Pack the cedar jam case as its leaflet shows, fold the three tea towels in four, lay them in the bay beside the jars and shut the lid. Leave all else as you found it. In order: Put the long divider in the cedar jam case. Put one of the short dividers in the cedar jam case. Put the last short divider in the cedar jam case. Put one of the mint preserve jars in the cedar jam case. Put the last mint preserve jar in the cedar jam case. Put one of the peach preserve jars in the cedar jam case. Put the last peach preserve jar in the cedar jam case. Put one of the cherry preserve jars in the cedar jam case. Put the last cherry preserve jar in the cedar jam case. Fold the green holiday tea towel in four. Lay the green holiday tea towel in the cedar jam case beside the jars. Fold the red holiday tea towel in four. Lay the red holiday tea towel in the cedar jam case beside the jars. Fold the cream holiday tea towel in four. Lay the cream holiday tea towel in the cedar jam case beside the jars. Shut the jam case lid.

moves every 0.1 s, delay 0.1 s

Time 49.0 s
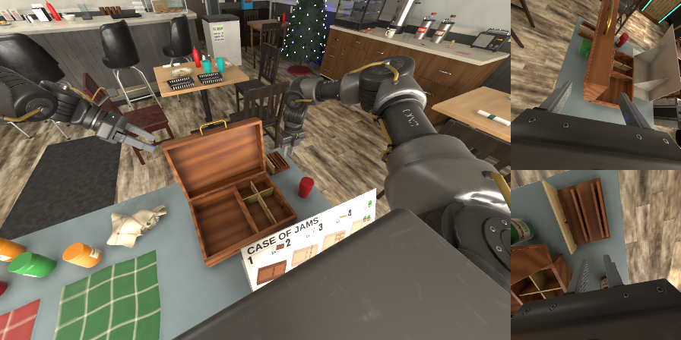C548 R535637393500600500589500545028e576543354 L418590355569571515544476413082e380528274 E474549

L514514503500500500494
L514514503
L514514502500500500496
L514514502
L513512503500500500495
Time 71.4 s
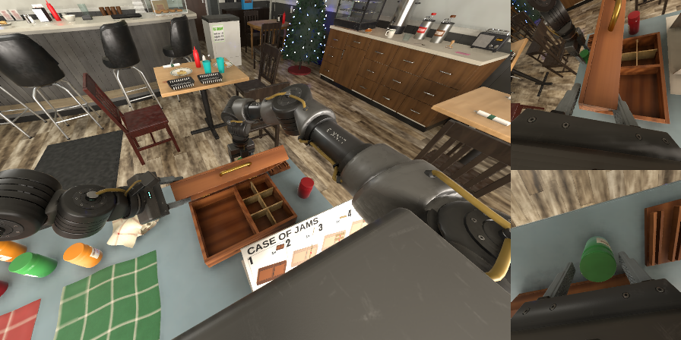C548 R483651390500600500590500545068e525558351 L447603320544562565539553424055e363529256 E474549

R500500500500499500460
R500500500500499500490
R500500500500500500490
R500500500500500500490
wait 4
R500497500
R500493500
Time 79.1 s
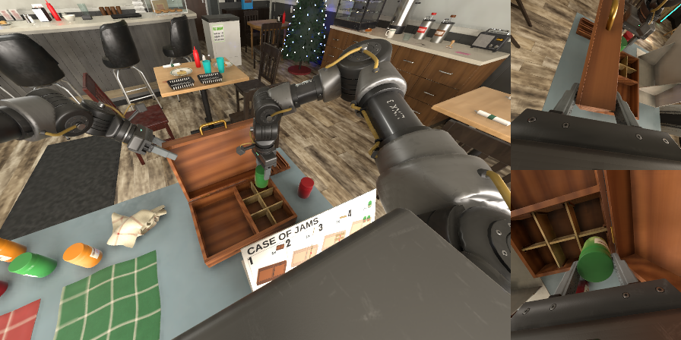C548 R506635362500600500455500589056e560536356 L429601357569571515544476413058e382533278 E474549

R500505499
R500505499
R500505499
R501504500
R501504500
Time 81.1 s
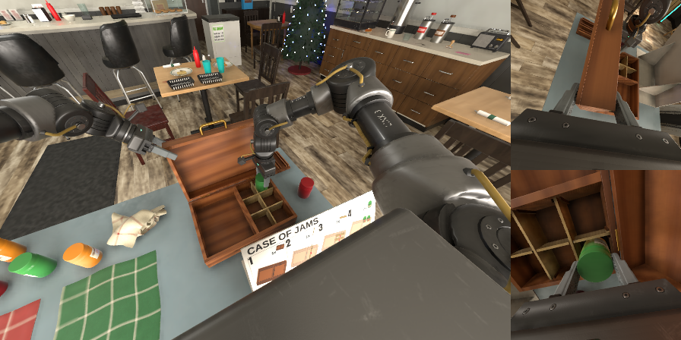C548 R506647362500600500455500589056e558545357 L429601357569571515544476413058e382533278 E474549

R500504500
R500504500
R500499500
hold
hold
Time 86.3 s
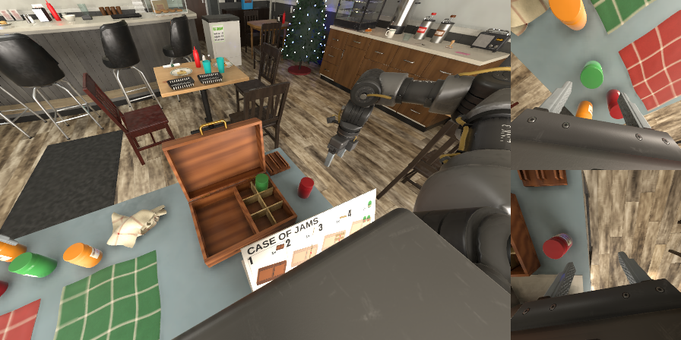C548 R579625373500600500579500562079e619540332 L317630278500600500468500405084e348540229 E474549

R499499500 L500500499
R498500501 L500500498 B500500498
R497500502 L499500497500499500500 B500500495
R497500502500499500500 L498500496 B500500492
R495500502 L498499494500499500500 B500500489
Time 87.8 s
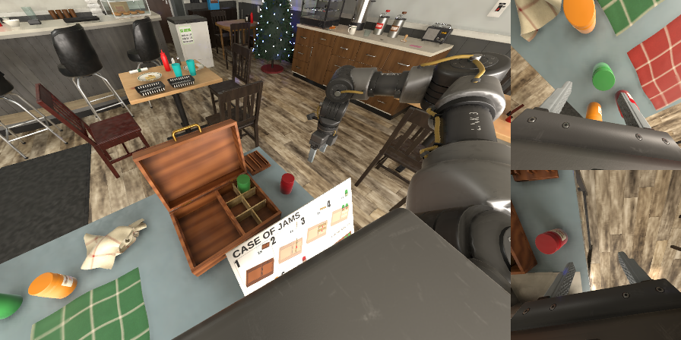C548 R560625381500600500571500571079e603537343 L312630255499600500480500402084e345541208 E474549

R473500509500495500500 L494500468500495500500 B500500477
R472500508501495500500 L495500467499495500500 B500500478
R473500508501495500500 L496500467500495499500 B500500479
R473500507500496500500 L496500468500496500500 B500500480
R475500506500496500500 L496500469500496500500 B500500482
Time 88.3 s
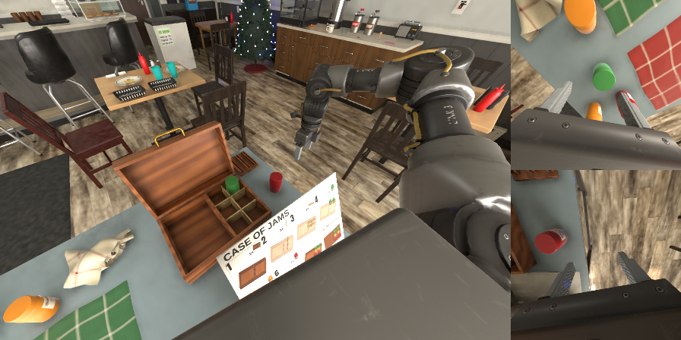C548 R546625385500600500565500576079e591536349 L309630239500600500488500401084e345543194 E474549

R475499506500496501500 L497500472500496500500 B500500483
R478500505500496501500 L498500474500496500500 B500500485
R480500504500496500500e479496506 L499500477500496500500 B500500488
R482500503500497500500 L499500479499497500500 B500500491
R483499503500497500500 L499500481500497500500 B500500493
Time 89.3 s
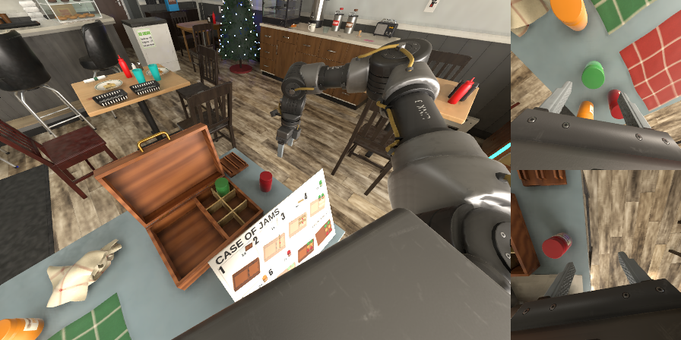C548 R530625388500600500557500582079e576535353 L308630220500600500498500400084e348548178 E474549

hold
R500500500
hold
hold
L500503501500500502500
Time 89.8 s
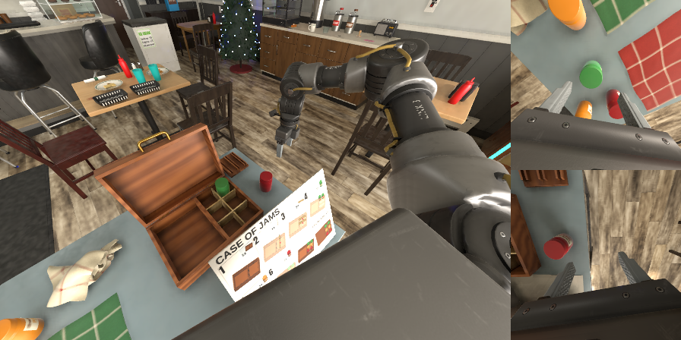C548 R529625388500600500557500582079e575535353 L308630220500600500498500400084e348548177 E474549

L500508502500500505497
L500516504500500509500
L500521507501501513500
L500523507501501513500
L500523505501500511500
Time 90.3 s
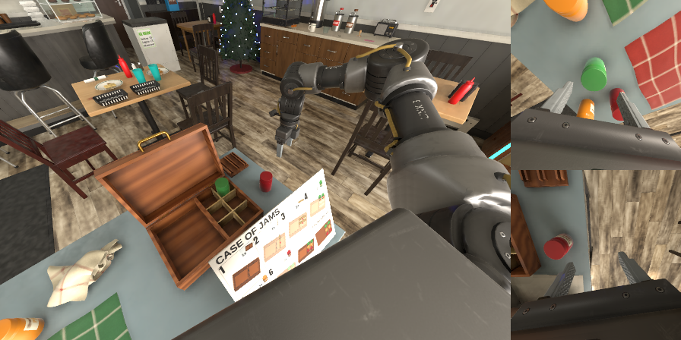C548 R530625388500600500557500582079e575535354 L308638222484599500497500400081e350551174 E474549

L500522503
L500520501
L500518501500500501500
Re500500501 L500516500e499506503
L500513500
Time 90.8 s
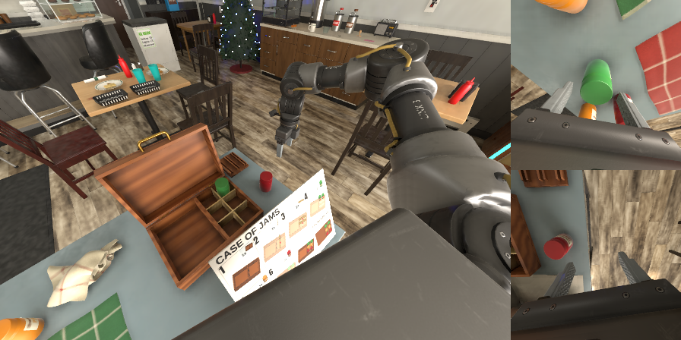C548 R530625388500600500557500582079e575535353 L308648223478598500498500400081e349553175 E474549

L500509498
L500503501
L501501500
hold
hold
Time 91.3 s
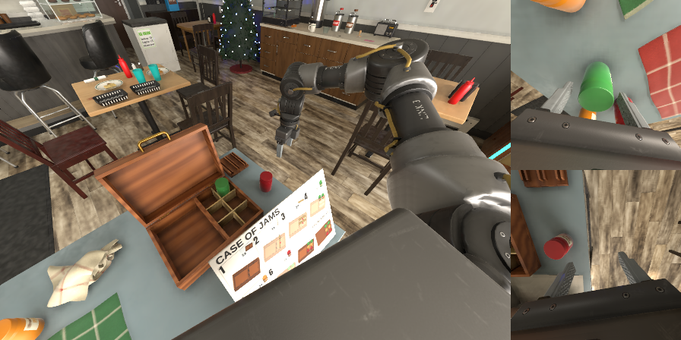C548 R530625388500600500557500582079e575535353 L308651223478598500498500400081e349554176 E474549

R500500500
L500500500500500500460
L500500500500500500460
L500500500500500500460
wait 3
L500499500500500500460
L500499500500500500490
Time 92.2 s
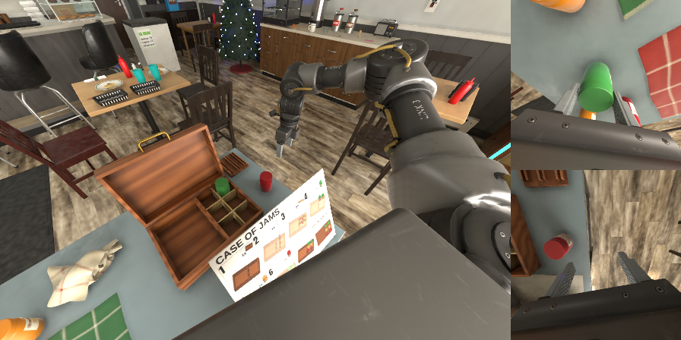C548 R529625388500600500557500582079e575535354 L308651223478598500498500400057e349554176 E474549

L500499500500500500490
L500499500500500500490
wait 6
L501499500
hold
hold
L501496500
L501492500
L500485501
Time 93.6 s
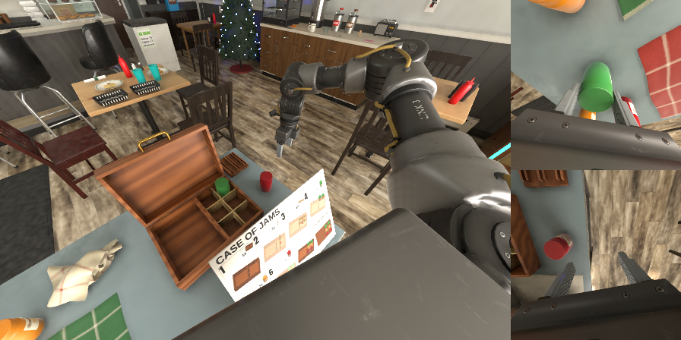C548 R530625388500600500557500582079e576535353 L308650223478598500498500400056e349554175 E474549

L500479501
L502472502
L504467504
L507464508
L510463513500501500500
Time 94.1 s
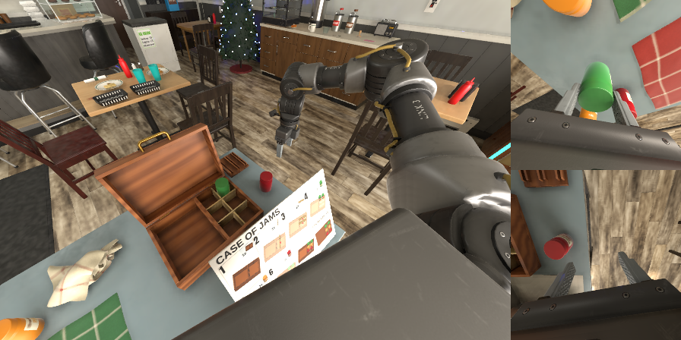C548 R530625388500600500557500582079e576535354 L309636224478598500498500400056e350552172 E474549

L515466518500503500500
L520472523500505500500
Re499500500 L526481528500507500500e496489515
L531488532500510500500e496487518
L533493534500512499500
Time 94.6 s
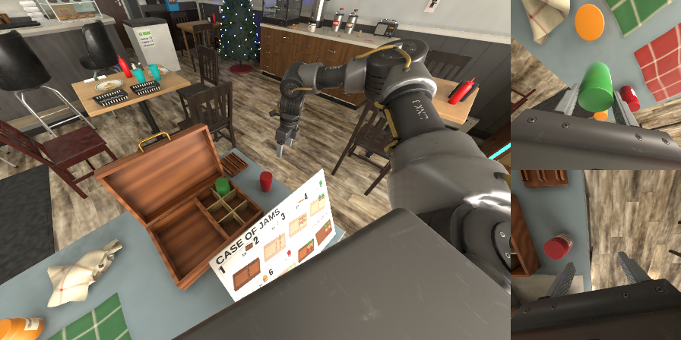C548 R530626388500600500557500582079e575535354 L320624237478598503488500401056e349548178 E474549

L535497535500513499500
L535498535500513499500
L536498535500513500500
L535498535500512500500
L536498535500513500500
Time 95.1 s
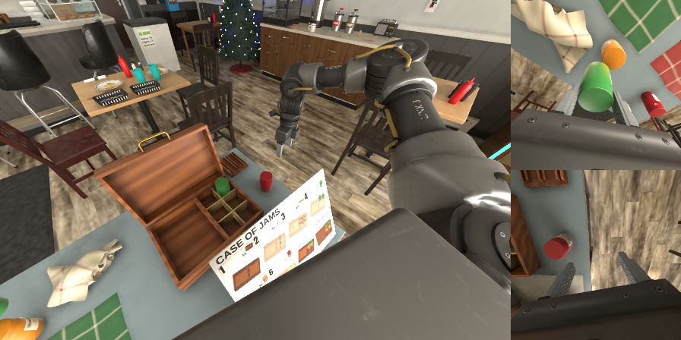C548 R530625388500600500557500582079e576535354 L339623256480598507464499407056e346543192 E474549

L535498535500513500500e498488534
L536498534501513500500e501484537
L536497532500513500500e503480539
L538497530500514500500e504485538
L540497529500515499500e505489537
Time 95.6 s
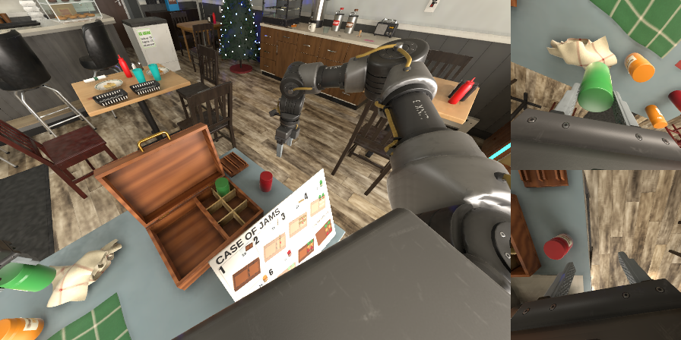C548 R530625388500600500557500582079e576535353 L355622271481598512445499417056e346535211 E474549

L542498526500516499500e507491537
L543497524500516499500
L544498523500516500500
L543498523500516500500
L543498523500516500500
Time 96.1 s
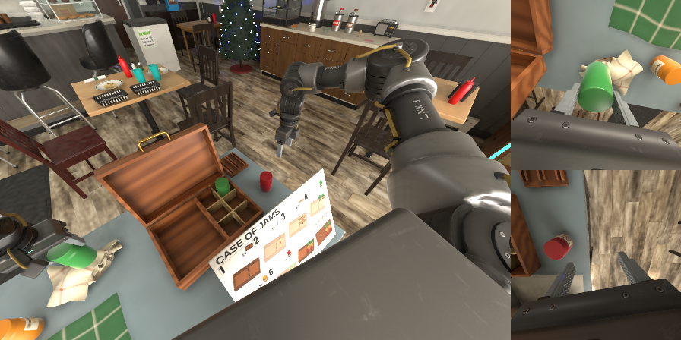C548 R530625388500600500557500582079e575535353 L377622284486598516424499435056e351532231 E474549

L544497523500516499500e516492538
L544497523500516500500e519492540
L543497524501516500500e521494539
L543498525501515500500e522497538
L542498526501515500500e524497537
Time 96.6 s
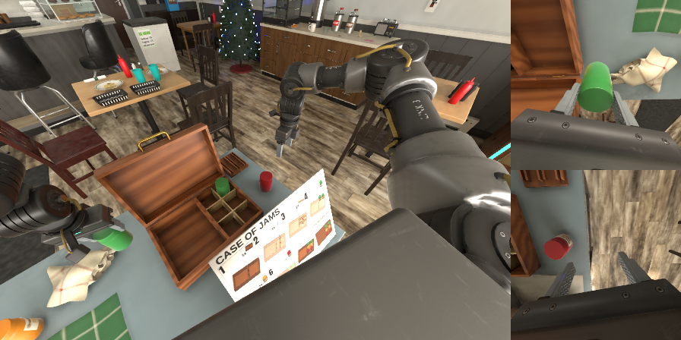C548 R529625388500600500557500582079e575535353 L399621297491598519409500459056e360529251 E474549

L541498527500514500500e527496537
L540497528500513500500
L539497529500512500500
L540497529500512499500
L539497529501512499500
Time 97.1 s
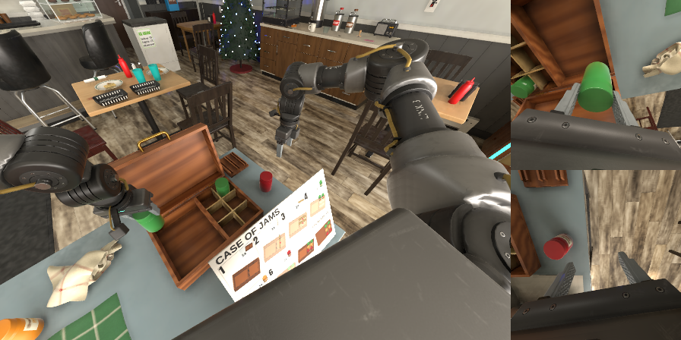C548 R529625388500600500557500582079e575535353 L421621313496598520401500483056e374529269 E474549

L539497528501512500500
L538497528501512500500
L536498529501511500500e532499523
L532499529501508500500e530499520
L528499530501505500500e531501519
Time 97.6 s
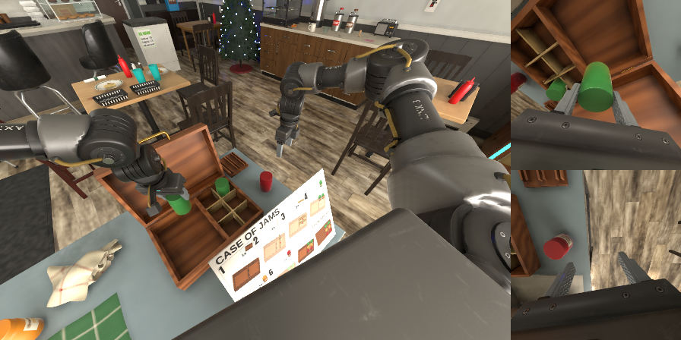C548 R529625388500600500557500582079e575535353 L439620328500598522400500501056e390529282 E474549

L525500529500503500500e529504517
L522501528e529505516
L519502526e527505514
L515505521e522506511
L511508516
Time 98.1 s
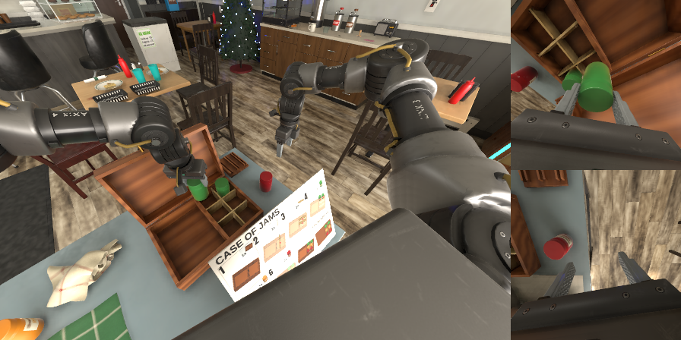C548 R529625388500600500557500582079e575535353 L449622341500598521400500503056e404532290 E474549

L506512509
L503515504
L500516500
L500513499e498516502
L500509499e498511501
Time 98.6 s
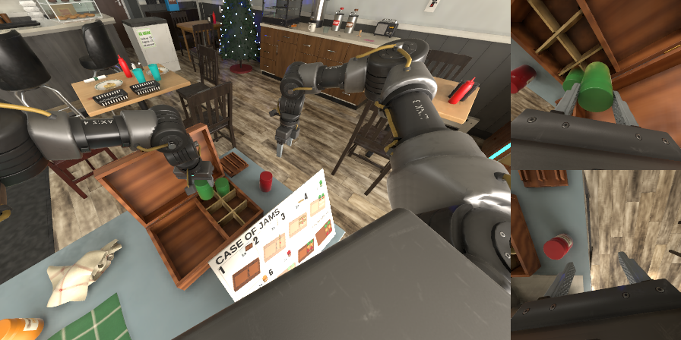C548 R529625388500600500557500582079e575535353 L450630343500598522400500503056e407538292 E474549

L500505500
L500502500
hold
hold
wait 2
L500501499
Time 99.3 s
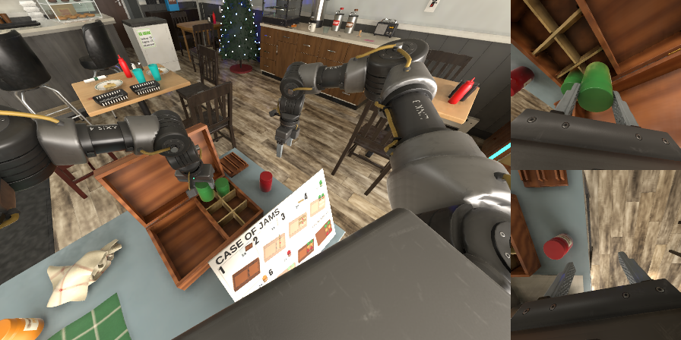C548 R529625388500600500557500582079e575535353 L450631343500598522400500503056e407540293 E474549

L500504499
L500509499
L500513500
L500517499
L500518499
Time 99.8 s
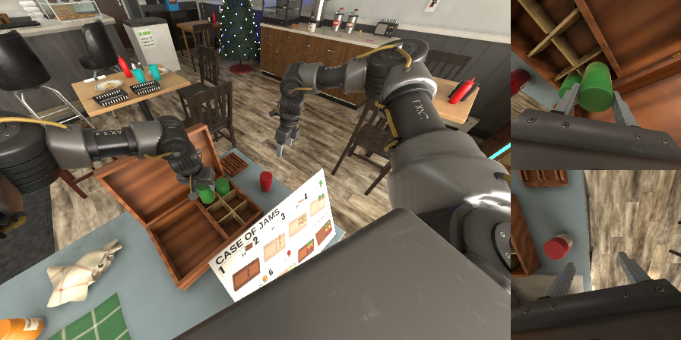C548 R529625388500600500557500582079e575535353 L450637343501598521400500503056e407544293 E474549

L500518500
L500517499
L500515499
L500512499
L500508500
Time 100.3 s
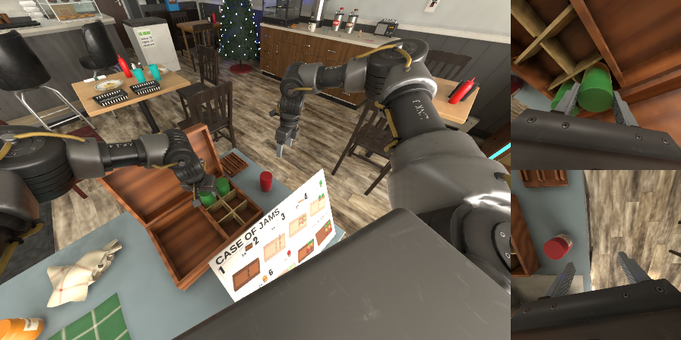C548 R529625388500600500557500582079e575535353 L450646343500598522400500503056e408551294 E474549

L500506500
L500504499
L500502499
hold
hold
hold
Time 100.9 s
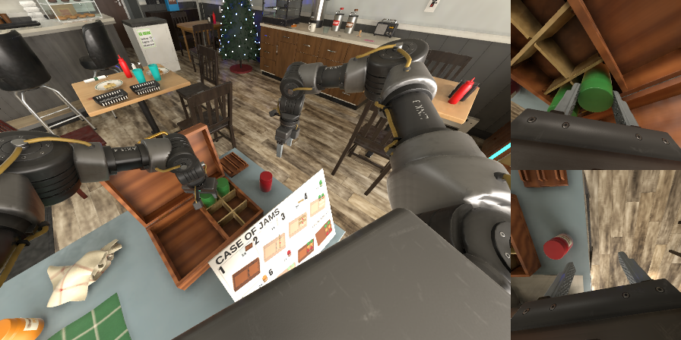C548 R529625388500600500557500582079e575535353 L450648343500598522400500503056e408552294 E474549

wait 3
L500500500500500500510
L500499500
L500494500
L500486500
L499479499
L498473497
L494471492500499500503
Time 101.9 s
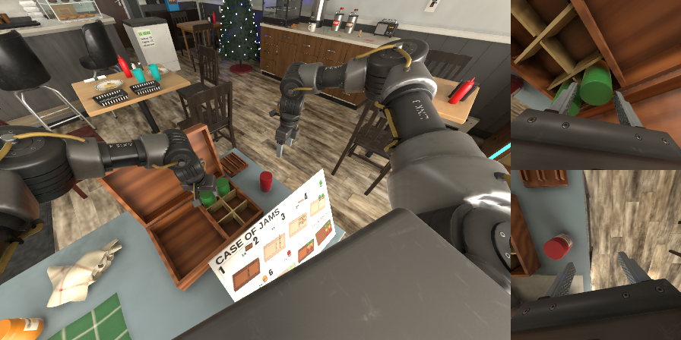C548 R529625388500600500557500582079e575535353 L450642343500598522400500503066e406547293 E474549

L489473485500497500500
L482477476500496500503
L477478470500495500500
L474481466499494500503e468480481
L472484465499494500500
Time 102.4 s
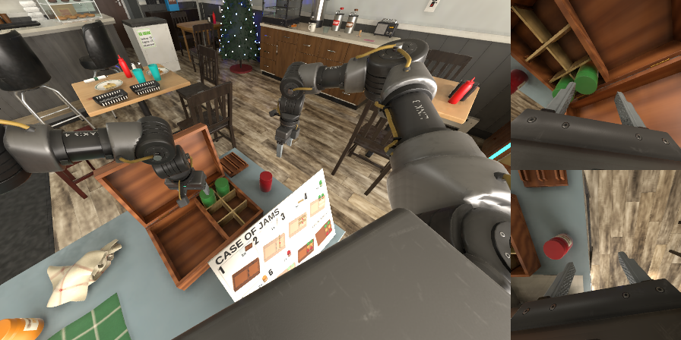C548 R529625388500600500557500582079e575535353 L442629333499597523400500497075e394537286 E474549

L469489466499493500500
L465494468499491500500
L462498470499489500503
L462500471499489500500
L461500470500489500500
